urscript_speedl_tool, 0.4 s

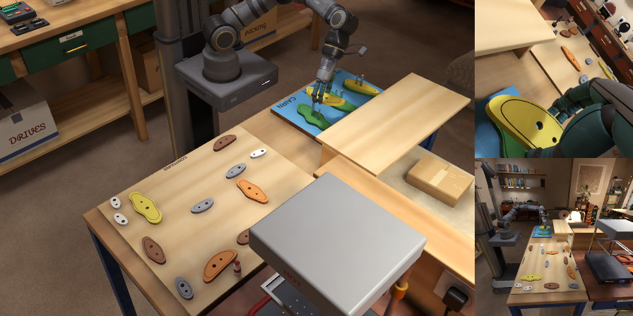R 241 805 1115, 0 100 -1, -59 0 -81, 41, tips 13 13 105, 17 66 105, 3 66 105. Base. Camera 916, -2 69 73, 100 2 0

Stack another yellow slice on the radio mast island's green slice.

speedl(in_tool([0.002, -0.168, 0.008, 0.00, -0.01, 0.48]), a=5)
rq_move(172)
set_thumb([0.000, 0.000, 0.000])
set_index([0.000, 0.000, 0.000])
set_middle([0.000, 0.000, 0.000])
set_base([0.000, 0.000, 0.000])
